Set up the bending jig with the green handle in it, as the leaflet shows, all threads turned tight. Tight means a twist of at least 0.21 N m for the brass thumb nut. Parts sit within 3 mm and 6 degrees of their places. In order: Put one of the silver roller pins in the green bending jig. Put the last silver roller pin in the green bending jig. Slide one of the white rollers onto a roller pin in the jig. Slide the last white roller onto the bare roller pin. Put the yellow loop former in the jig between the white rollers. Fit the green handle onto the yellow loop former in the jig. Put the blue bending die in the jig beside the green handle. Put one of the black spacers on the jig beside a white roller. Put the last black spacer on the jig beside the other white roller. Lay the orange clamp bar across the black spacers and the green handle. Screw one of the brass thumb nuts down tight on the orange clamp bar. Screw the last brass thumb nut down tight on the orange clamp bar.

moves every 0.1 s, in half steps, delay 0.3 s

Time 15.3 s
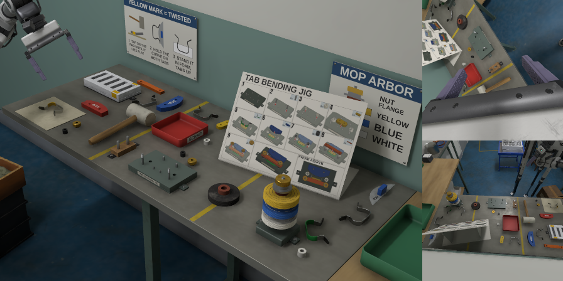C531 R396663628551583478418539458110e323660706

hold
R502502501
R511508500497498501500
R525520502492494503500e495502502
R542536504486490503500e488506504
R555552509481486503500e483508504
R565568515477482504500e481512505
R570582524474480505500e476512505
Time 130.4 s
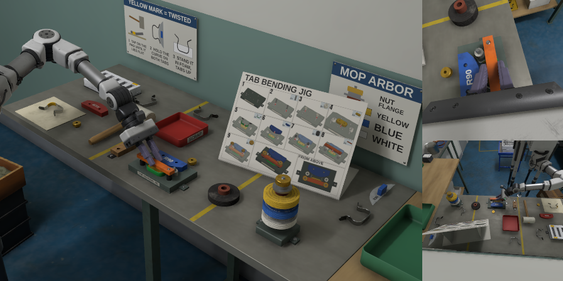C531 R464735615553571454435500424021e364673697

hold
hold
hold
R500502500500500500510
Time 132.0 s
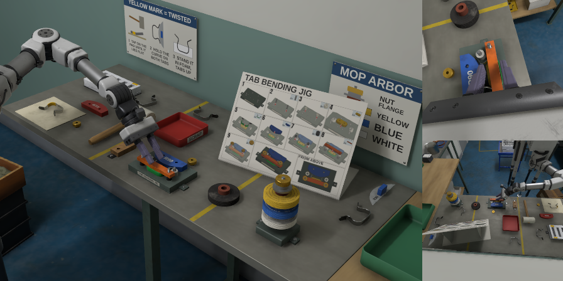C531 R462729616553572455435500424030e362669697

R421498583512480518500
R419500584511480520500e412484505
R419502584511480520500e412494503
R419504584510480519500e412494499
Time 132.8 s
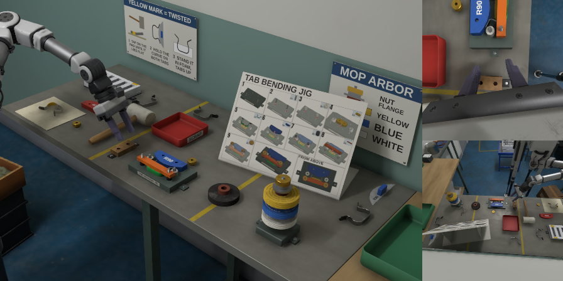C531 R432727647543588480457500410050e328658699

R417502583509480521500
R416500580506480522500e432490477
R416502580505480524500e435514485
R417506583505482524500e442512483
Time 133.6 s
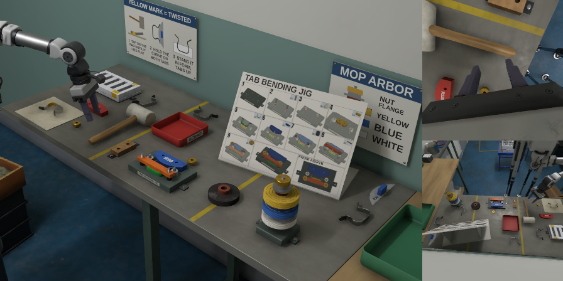C531 R398729680518598497482500402050e299659692

R446554549501484520500
R468556530502486516500
R487538512503492510500
R496518505
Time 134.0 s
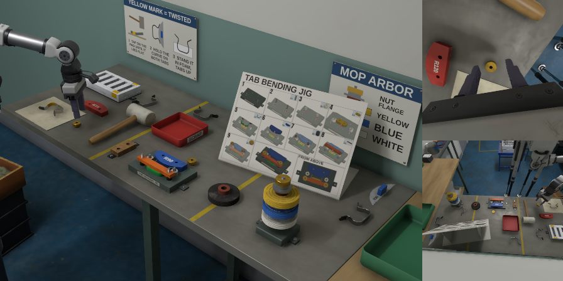C531 R384737693504600499495499400050e293659689

hold
hold
hold
hold
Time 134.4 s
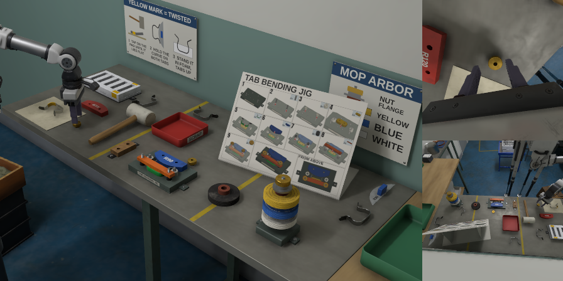C531 R382742695500600500499500400050e295660690

hold
hold
R502498501
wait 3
R498514495
R496526490
R497530490
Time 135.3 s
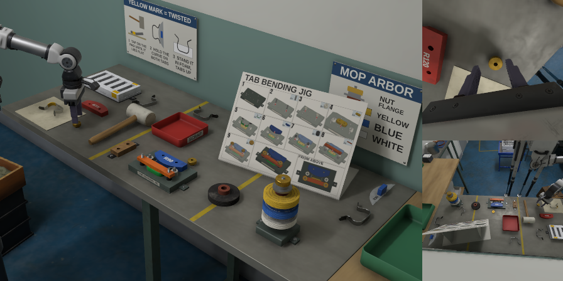C531 R382741695500600500499500400050e295659690

R500526496
R501516498
hold
hold
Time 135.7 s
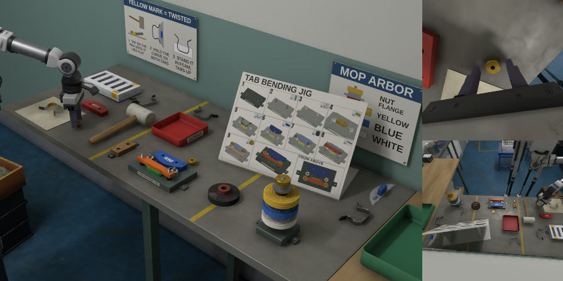C531 R382746693500600500498500400050e296662691

R500500500500498500460
R500500500500498500460
R500500500500500500460
hold
R499500502500500500465
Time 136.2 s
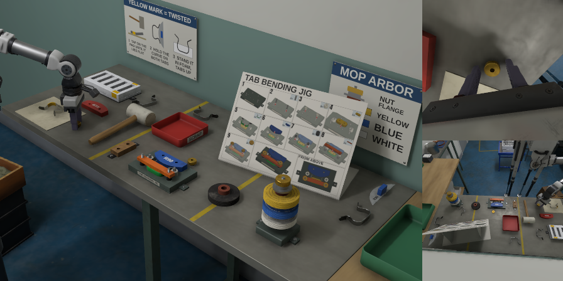C531 R382747693500600500499500400050e296662691

hold
hold
hold
hold
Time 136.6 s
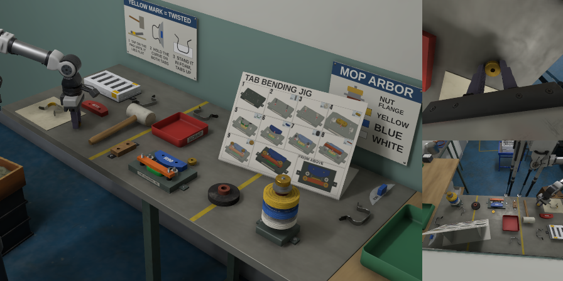C531 R382747693500600500499500400029e296662691

hold
R501480498500494500500
R503458497500486500500
R511438489500474500500e501476492
R522432477500462500500e508494501
R542434459499452502500e532494513
R560444442499446502500e554502526
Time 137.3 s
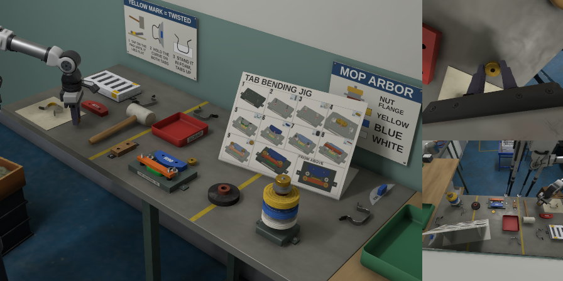C531 R383740693500600500508500400029e295659690

R573458430500442500500e577492529
R578474424498440499500e587500531
R580486420498440499500e598504529
R580494420500440500500e606498521
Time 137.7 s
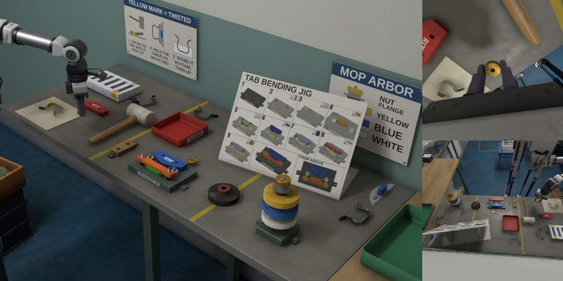C531 R393729682500600500543500410029e305658694

R582496421500440500500e612500515
R582498421500438500500e617508510
R582500421500438500500e615502503
R582500421500440500500e616492491
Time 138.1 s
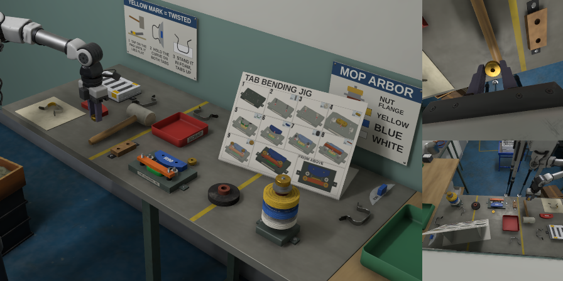C531 R410727666500600500576500434029e326658698

R582500421501440498500e615508488
R582500421501440498500e613512481
R582500421500440500500e611502471
R581500423500440500500
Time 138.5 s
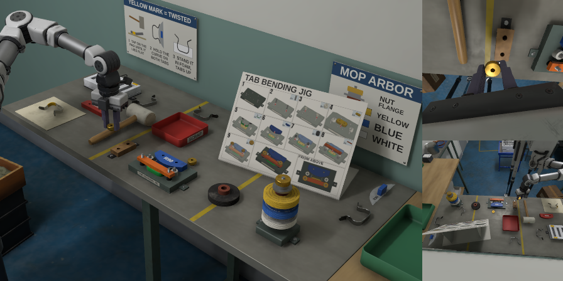C531 R426727650500600500596500471029e350658697

R576504425500442500500
R569506431501448498500
R554508446499460497500
R538510464499472497500
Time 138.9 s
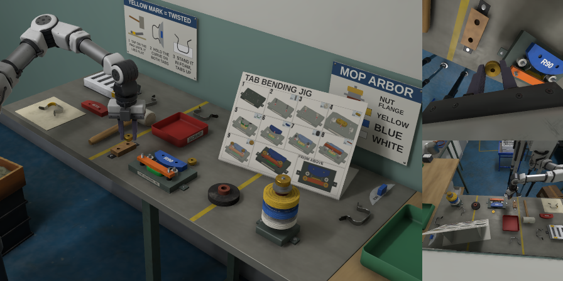C531 R442727635499600500599501511029e372657690

R520508482498484499500
R509504493500492500500
hold
R500500500
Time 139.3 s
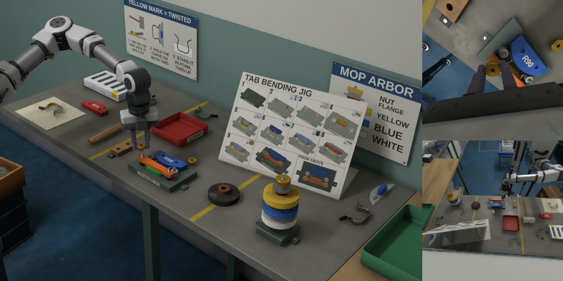C531 R451729626500600500595500532029e382657683

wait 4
R498502499
R497506497
R496510498
R498510499
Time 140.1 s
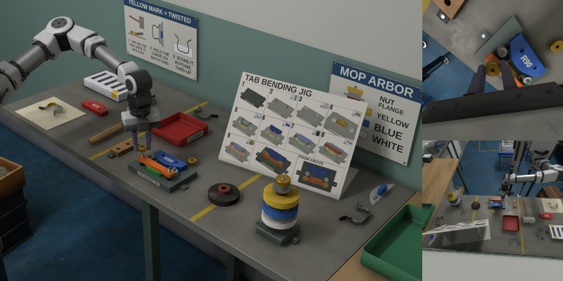C531 R451729626500600500594500534029e382657683

R500510500
R501510498
R500510500
R500510500
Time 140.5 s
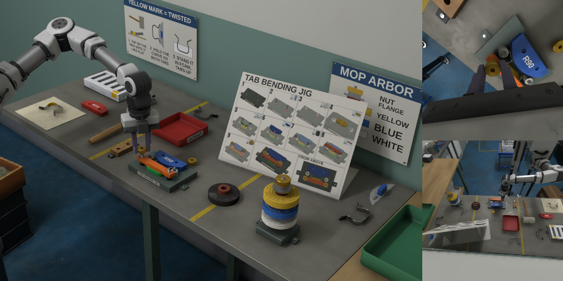C531 R450731626500600500594500534029e383658683

R500512500
R500510500
hold
hold
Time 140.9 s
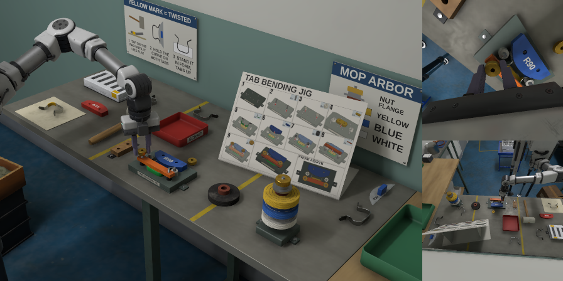C531 R451733626500600500594500534029e383659684

R499502497500528500504
R499500497500558500500
R501500498500588500500
R501500498500602500500
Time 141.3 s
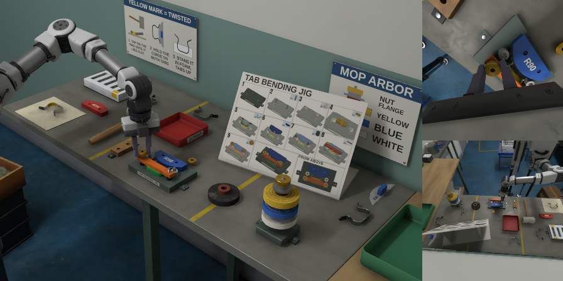C531 R451734626500600500594500533029e383659684

R501500498500612500500
R499500497500614500500
R499500497500614500500e501530509
R499500497500614500500
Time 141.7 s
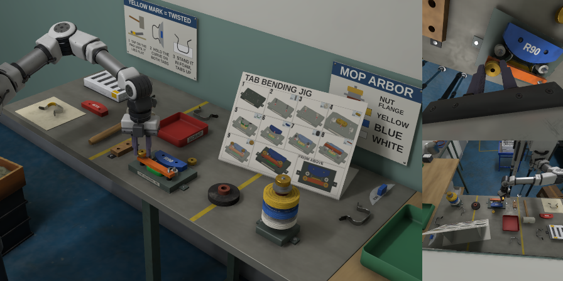C531 R451734626500600500596500474029e383663685

R499500497500614500500
R499500497500614500500
R499500497500614500500
R499500497500614500500
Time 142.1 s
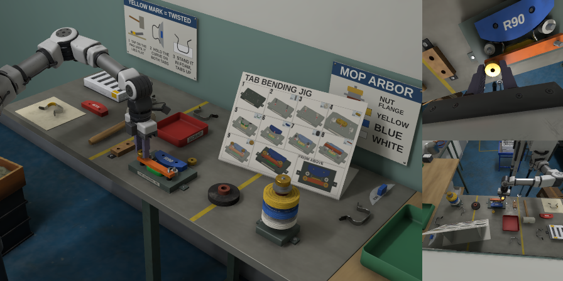C531 R451734626500600500550500414029e384668686

R499500497500614500500
R499500497500614500500
R499500497500614500500
R499500497500614500500
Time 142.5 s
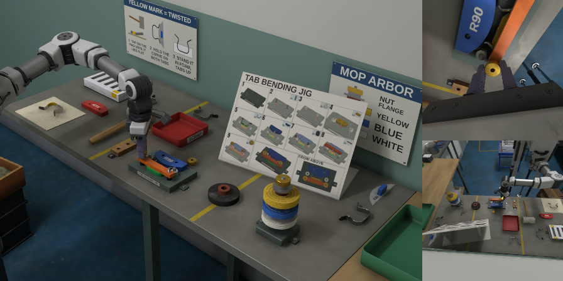C531 R451734626500600500476500403029e384672686

R499500497500614500500
R499500497500614500500
R499500497499614497500
R498500499499614497500
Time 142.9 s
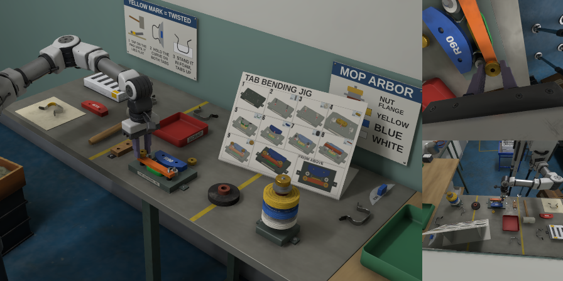C531 R451734626500600500415500448029e385674687

R498500499500614500500
R498500499500614500500e502518501
R499500497501614498500
R498500499501612498500
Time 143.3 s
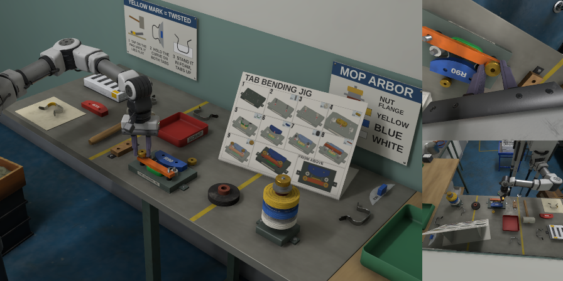C531 R451734626500600499402500522029e385677687

R498500499500612500500
R498500499500614500500
R501500498500614500500
R501500498500610500500
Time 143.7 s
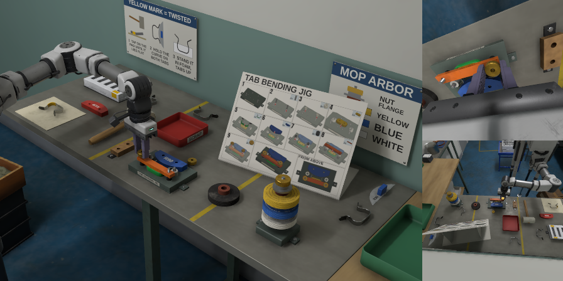C531 R450734626500600500445500584029e385679687

R501500498500598500500
R501500498500580500510
R501500498500554500509
R499500497500530500500
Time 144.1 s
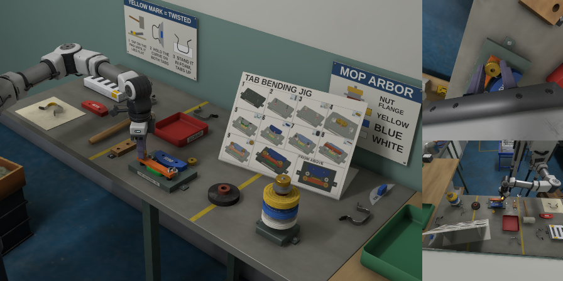C531 R450734626500600500518500598029e385681687

R499500497500508500500
R500500500500490500500
R500500500500464500500
R500500500500438500500e500500500
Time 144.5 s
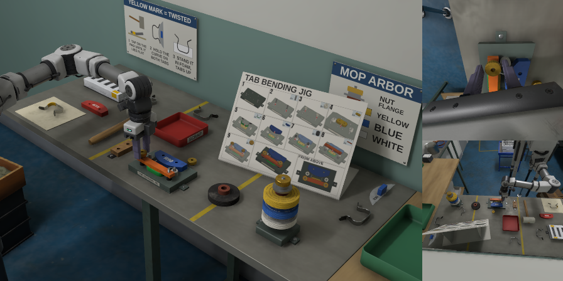C531 R450734626500600500549500587038e385681687

R500500500500412500500
R500500500500396500500
R500500500500388500500
R500500500500386500500
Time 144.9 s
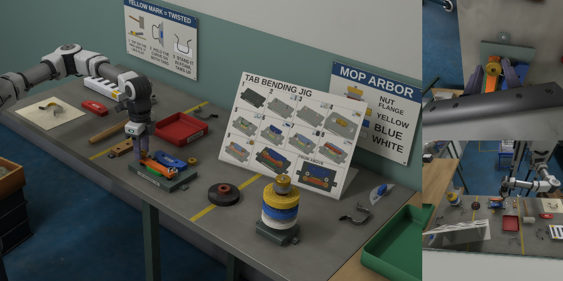C531 R450734626500600500521500598038e385681687

R500500500500384500500
R500500500498384499500e501494498
R501500498498384499500
R502500501497384501500
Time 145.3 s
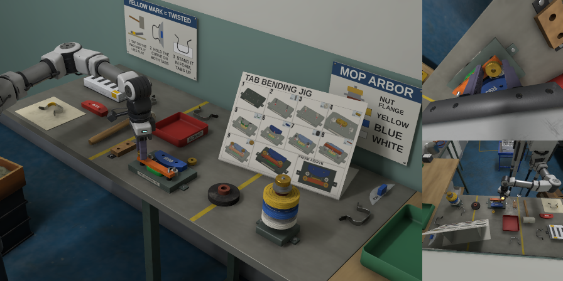C531 R450734626500600500448500585038e385678687

R502500501499384502500
R500500500499384502500
R500500500500384500500e501492498
R500500500500384500500
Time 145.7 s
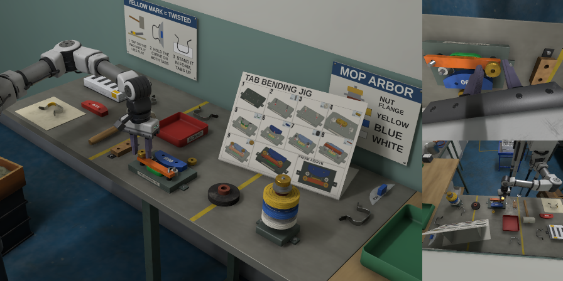C531 R451734626500600499402500522038e384677687

R502500501500386500500
R502500501500386500500
R500500500500384500500
R500500500499384502500
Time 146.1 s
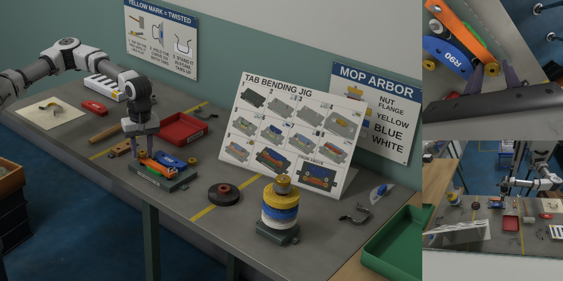C531 R451734626500600500416500445038e384675687

R500500500499384502500
R499500502500384500500
R499500502500384500500
R499500502500386500500e496488500
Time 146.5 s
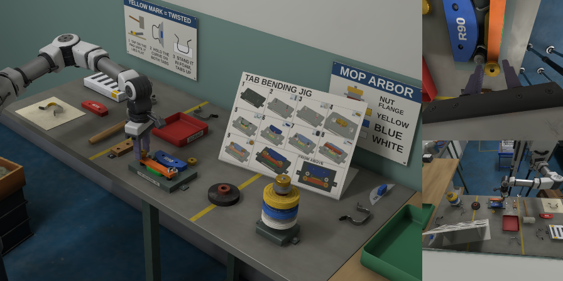C531 R451734626500600499480499402038e384671686

R499500502500386500500
R500500500500384500500
R500500500500384500500
R500500500499384502500
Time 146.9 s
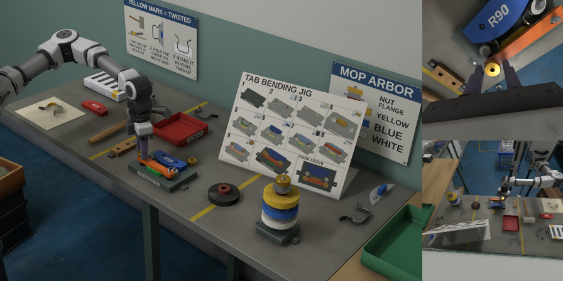C531 R451734626500600500556500417038e384668686

R498500499499384502500
R498500499500386500486
R498500499500402500500
R500500500500422500500
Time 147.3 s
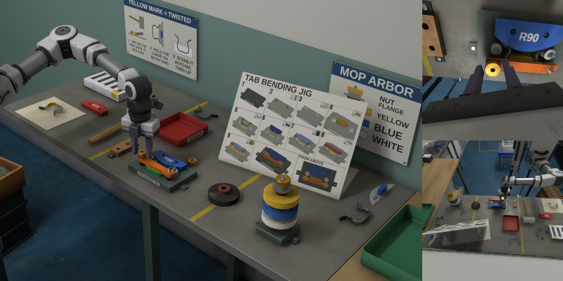C531 R451734626500600500596500472038e383664685

R500500500500454500500
R498500499500480500500
hold
hold
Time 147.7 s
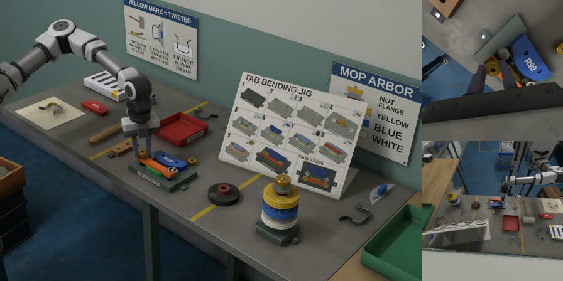C531 R451734626501600500590500544029e383659683

hold
hold
R498500499499530502500e500514506
R498500499500560500500
R498500499500590500500
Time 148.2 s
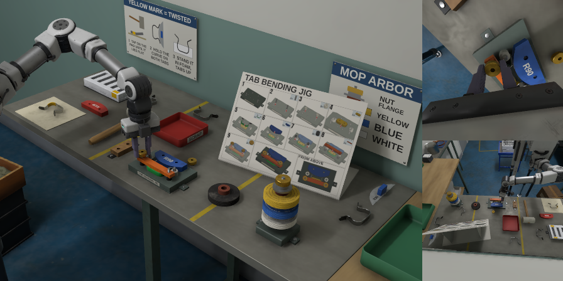C531 R451734626501600500588499548029e383658683

R498500499500606500500
R500500500500616500500
R500500500500618500500
R500500500500618500500
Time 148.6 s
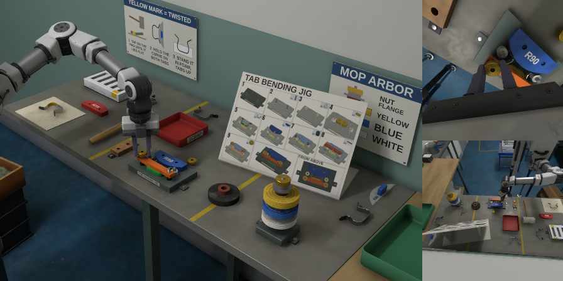C531 R451734626500600500600499497029e383662685

R500500500500616500500
R501500498501616498500
R499500497501616498500e502526505
R499500497501616498500
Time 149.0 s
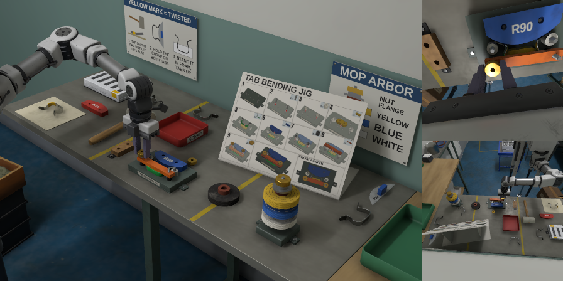C531 R451734626500600499567500426029e384667686

R499500497500616500500
R499500497500616500500
R499500497500616500500
R499500497500616500500
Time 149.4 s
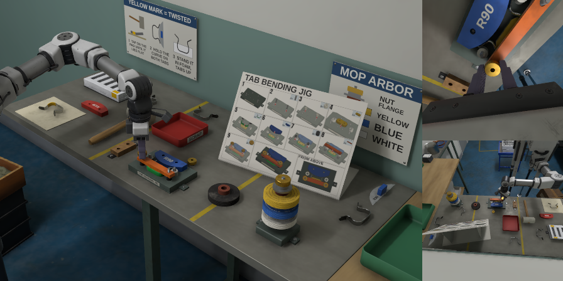C531 R451734626500600500494500400029e384671687

R499500497500616500500
R499500497500616500500
R499500497501616498500
R499500497501616498500
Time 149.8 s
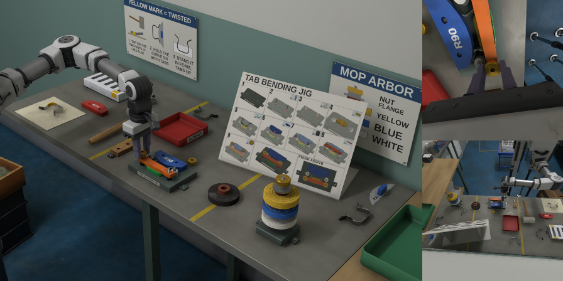C531 R451734626500600500424500435029e384674687

R499500497500616500500
R499500497500616500500e502518501
R499500497498618499500
R499500497498618499500
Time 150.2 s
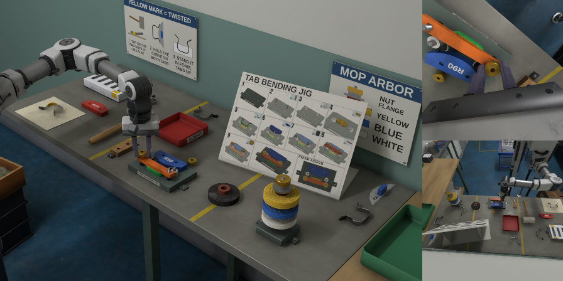C531 R451735626500600500400500508029e385676687

R499500497500616500500
R499500497500616500500
R498500499500616500500
R498500499500616500500
